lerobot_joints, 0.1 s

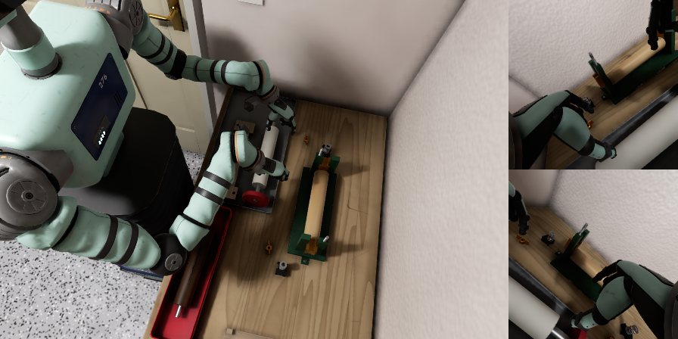R joints 44 9 -55 95 41 -109 107, 445 60 922, 1 11 -99, 100 -4 0, 43, tips 13 1 105, 13 77 106, 5 37 62. L joints 7 23 -5 112 52 -86 44, 444 234 894, 0 -23 -97, -100 3 -1, 43, tips 13 -1 105, 12 -77 105, 5 -37 62. Torso joints 335. Base. Camera 454 -355 1795, -7 44 -90, 98 19 2
{"right_j1.pos": 44.2, "right_j2.pos": 8.5, "right_j3.pos": -54.9, "right_j4.pos": 94.8, "right_j5.pos": 41.2, "right_j6.pos": -108.8, "right_j7.pos": 107.5, "right_grip.pos": 53, "right_thumb_x.pos": 12.7, "right_thumb_y.pos": 1.4, "right_thumb_z.pos": 104.6, "right_index_x.pos": 13.0, "right_index_y.pos": 76.7, "right_index_z.pos": 105.6, "right_middle_x.pos": 5.3, "right_middle_y.pos": 36.9, "right_middle_z.pos": 62.4, "left_j1.pos": 6.9, "left_j2.pos": 22.9, "left_j3.pos": -5.4, "left_j4.pos": 112.0, "left_j5.pos": 51.8, "left_j6.pos": -86.3, "left_j7.pos": 44.0, "left_grip.pos": 53, "left_thumb_x.pos": 12.7, "left_thumb_y.pos": -1.4, "left_thumb_z.pos": 104.5, "left_index_x.pos": 12.5, "left_index_y.pos": -76.6, "left_index_z.pos": 105.3, "left_middle_x.pos": 5.3, "left_middle_y.pos": -36.7, "left_middle_z.pos": 62.0, "t1.pos": 335.1, "forward.pos": 0.0, "left.pos": 0.0, "turn_left.pos": 0.0}

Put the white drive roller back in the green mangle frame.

{"right_j1.pos": 43.2, "right_j2.pos": 3.7, "right_j3.pos": -59.5, "right_j4.pos": 90.6, "right_j5.pos": 37.0, "right_j6.pos": -107.9, "right_j7.pos": 110.5, "right_grip.pos": 53, "right_thumb_x.pos": 12.8, "right_thumb_y.pos": 1.4, "right_thumb_z.pos": 104.5, "right_index_x.pos": 13.0, "right_index_y.pos": 76.9, "right_index_z.pos": 105.5, "right_middle_x.pos": 5.4, "right_middle_y.pos": 37.0, "right_middle_z.pos": 61.9, "left_j1.pos": 1.8, "left_j2.pos": 23.9, "left_j3.pos": -4.8, "left_j4.pos": 114.5, "left_j5.pos": 51.7, "left_j6.pos": -83.6, "left_j7.pos": 41.8, "left_grip.pos": 53, "left_thumb_x.pos": 12.8, "left_thumb_y.pos": -1.4, "left_thumb_z.pos": 104.4, "left_index_x.pos": 12.5, "left_index_y.pos": -77.2, "left_index_z.pos": 105.2, "left_middle_x.pos": 5.3, "left_middle_y.pos": -36.9, "left_middle_z.pos": 61.7, "t1.pos": 335.0, "forward.pos": 0.1, "left.pos": 0.0, "turn_left.pos": 0.0}
